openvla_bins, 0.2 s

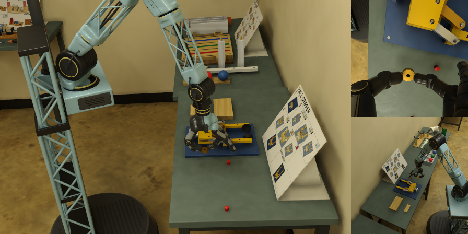R 123 133 1751, 8 85 52, 99 -13 6, 21, tips 0 -26 158, 30 112 167, 0 19 160, -30 112 166. Camera 1113, -7 -85 -52

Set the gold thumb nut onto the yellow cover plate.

127 115 128 123 86 104 10 128 130 128 128 127 129 128 126 127 128 127 129
